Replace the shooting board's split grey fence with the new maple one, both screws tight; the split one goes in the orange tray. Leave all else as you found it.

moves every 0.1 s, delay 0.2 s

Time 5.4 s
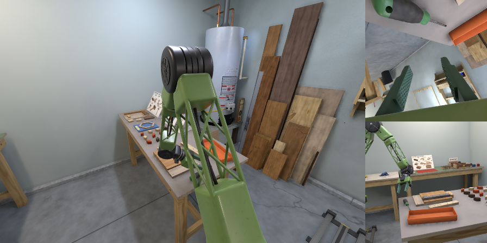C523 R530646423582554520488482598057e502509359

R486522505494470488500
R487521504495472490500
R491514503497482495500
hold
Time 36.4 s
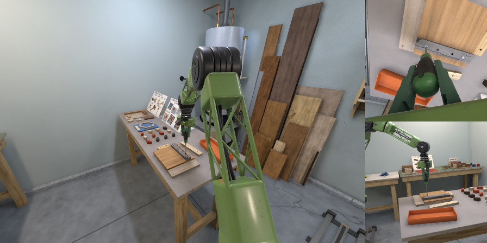C523 R506624467500600500407500536033e524509365

R500501500500488500500
hold
R500501500500500500500
hold
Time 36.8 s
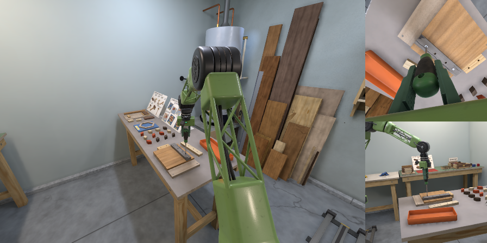C523 R506624467500600500400500503033e524509365

hold
R500499500500502500500
R500495500500503500500
R500494500500513500500
R500496500500528500500
R500499501500537500500
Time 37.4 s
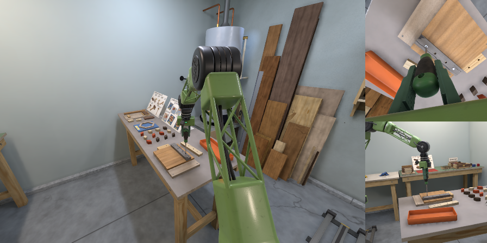C523 R506623467500600500400500505033e524509365

R500500500500539500500
R500500500500539500500
R500500500500539500500
R500500500500539500500
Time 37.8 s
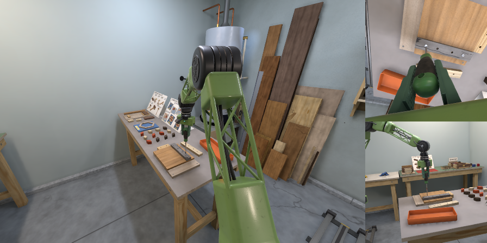C523 R506622467500600500415500553033e524509364

R500500500500539500500
R500499500500539500500
R500499500500539500500
R500500500500538500500
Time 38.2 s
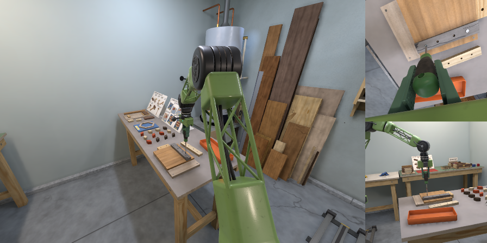C523 R506622467500600500461500592033e524509365

R500500500500538500500
R500500500500539500500
R500500500500539500500
R500500500500539500500
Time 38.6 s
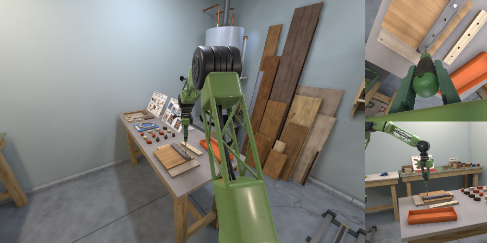C523 R506622467500600500520500598033e524509365

R500499500500539500500
R500499500500539500500
R500500500500539500500
R500500500500539500500
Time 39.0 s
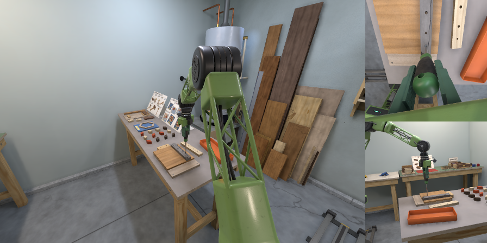C523 R506622467500600500572500569033e524509365

R500500500500539500500
R500500500500539500500
R500500500500538500500
R500500499500538500500
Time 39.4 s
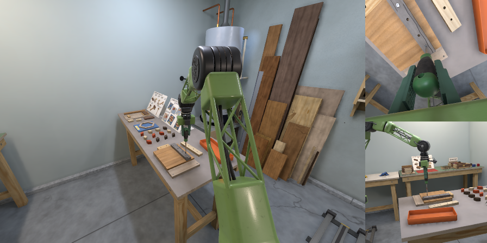C523 R506622467500600500599500516033e524509365

R500500500500539500500
R499499500500539500500
R499500500500539500500
R500500500500539500500
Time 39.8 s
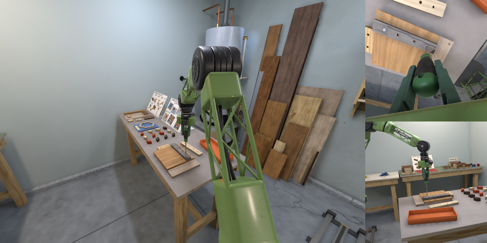C523 R506622467500600500590500457033e524509365

R501500500500539500500
R500499500500539500500
R500499500501539500500
R500500500501539500500
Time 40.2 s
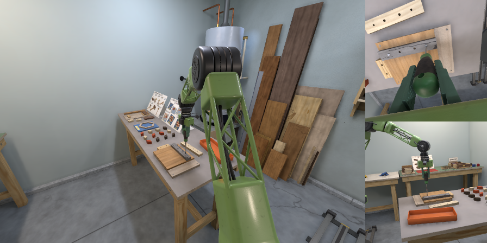C523 R506622467500600499550500413033e524509365

R500502500500531500500
R500505500500515500500
R500506500500496500500
R500503500500477500500
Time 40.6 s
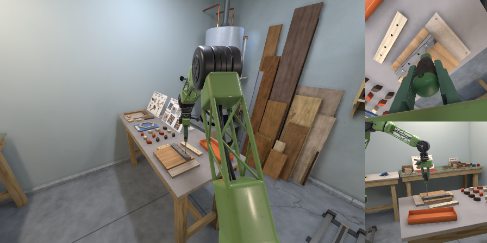C523 R506622467500600500496500400033e524509365

R500501500500465500500
R500501500500460500500
R500501500500460500500
R500501500500461500500
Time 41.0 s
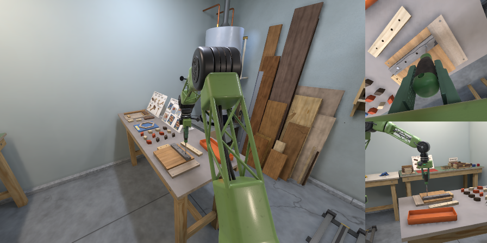C523 R506624467500600500524500403033e524509365

R500501500500460500500
R500501500500460500500
R500501500500461500500
R500501500500461500500
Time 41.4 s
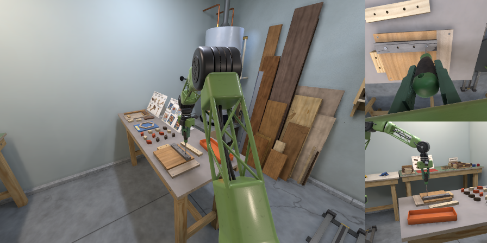C523 R506624467500600500575500434033e524509365

R500501501500461500500
R500501500500460500500
R500501500500460500500
R500501500500461500500
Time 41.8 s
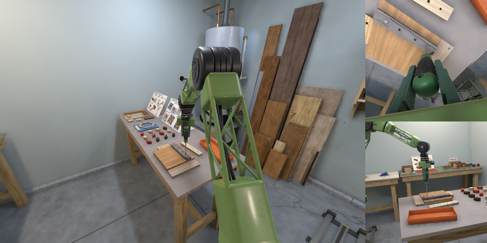C523 R506624467500600500599500489033e524509365

R500501501500461500500
R500501500500461500500
R500501500500461500500
R500501500500461500500
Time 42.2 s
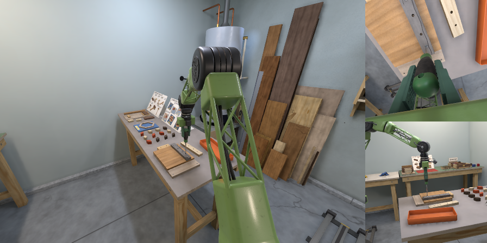C523 R506624467500600500588500548033e524509365

R500501500500461500500
R500501500500461500500
R500501500500461500500
R500501501500461500500
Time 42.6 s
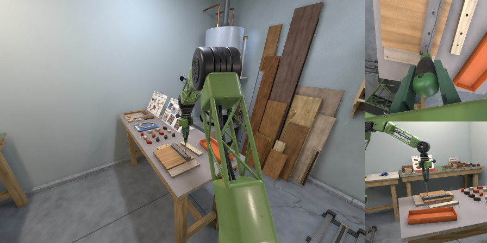C523 R506624467500600500544500590033e524509365

R500501500500461500500
R500501500501460500500
R499501500501460500500
R499501501500461500500
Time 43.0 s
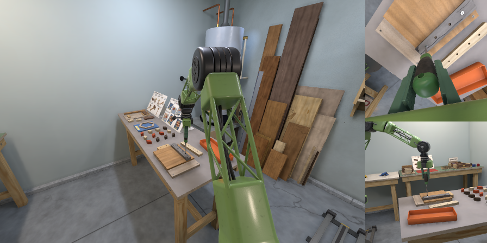C523 R506624467500600500485500599033e524509365

R500501501500461500500
R500501500500461501500
R500501500500461500500
R499501500500461500500
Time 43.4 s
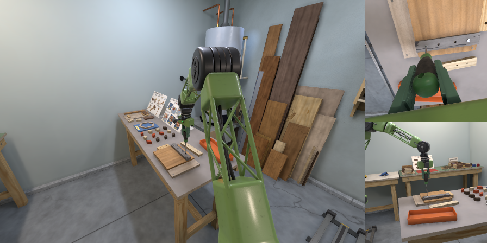C523 R506624467500600500431500572033e524509365

R500501500500461500500
R500501500500466501500
R500501500500481501500
hold
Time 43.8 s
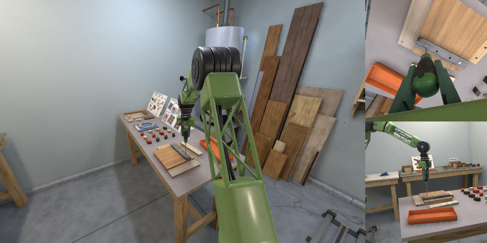C523 R506623467500600500402500520033e524509365

hold
R499498500500502500500
R499494500500506500500
R500494500500519500500
